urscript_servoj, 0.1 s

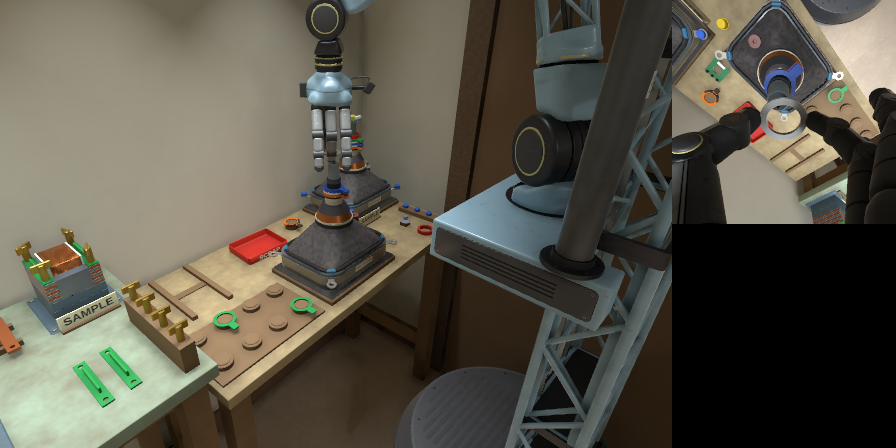R joints 33 14 63 124 -16 51 -101, 500 190 327, 0 0 -100, -78 63 0, 46, tips 0 -36 176, 30 95 177, 0 33 178, -30 95 176. Torso joints 478. Camera -208 834 646, 64 -60 -48, -69 -73 -1
servoj([0.5774, 0.2459, 1.0972, 2.1641, -0.2822, 0.8845, -1.7709])
rq_move(178)
set_thumb([0.000, -0.036, 0.176])
set_index([0.030, 0.095, 0.177])
set_middle([0.000, 0.033, 0.178])
set_ring([-0.030, 0.095, 0.176])
set_torso([0.478])

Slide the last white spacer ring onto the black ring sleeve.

servoj([0.5561, 0.2761, 1.0582, 2.1959, -0.3247, 0.8349, -1.7349])
rq_move(203)
set_thumb([0.000, -0.030, 0.175])
set_middle([0.000, 0.024, 0.176])
set_ring([-0.030, 0.096, 0.176])
